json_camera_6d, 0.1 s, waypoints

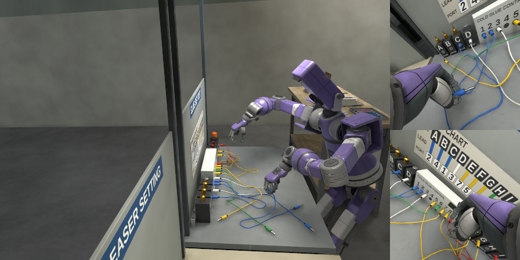R 268 67 1877, 4 95 32, -100 5 -2, 26, tips 15 27 124, 24 68 126, 6 67 125, -10 40 66. L 396 314 1545, 6 92 38, 96 -16 25, 9, tips 15 -35 124, 24 -59 125, 6 -59 125, -10 -43 56. Base. Camera 899, -5 -95 -32
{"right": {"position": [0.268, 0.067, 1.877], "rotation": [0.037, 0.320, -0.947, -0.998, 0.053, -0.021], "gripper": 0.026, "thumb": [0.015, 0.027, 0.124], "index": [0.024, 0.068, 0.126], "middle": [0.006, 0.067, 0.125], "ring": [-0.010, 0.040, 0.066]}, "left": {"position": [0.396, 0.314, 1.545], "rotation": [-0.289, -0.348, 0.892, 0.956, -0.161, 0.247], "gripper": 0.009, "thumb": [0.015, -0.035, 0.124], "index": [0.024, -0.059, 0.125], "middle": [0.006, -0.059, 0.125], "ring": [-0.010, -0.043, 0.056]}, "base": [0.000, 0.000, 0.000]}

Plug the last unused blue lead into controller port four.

{"right": {"position": [0.268, 0.068, 1.877], "rotation": [0.037, 0.319, -0.947, -0.998, 0.054, -0.021], "gripper": 0.025, "thumb": [0.014, 0.027, 0.124], "index": [0.023, 0.067, 0.125], "middle": [0.006, 0.068, 0.125], "ring": [-0.010, 0.040, 0.066]}, "left": {"position": [0.383, 0.315, 1.546], "rotation": [-0.485, -0.302, 0.821, 0.873, -0.219, 0.435], "gripper": 0.000, "thumb": [0.016, -0.047, 0.120], "index": [0.023, -0.053, 0.123], "middle": [0.006, -0.053, 0.123], "ring": [-0.010, -0.043, 0.056]}, "base": [0.000, 0.000, 0.000]}
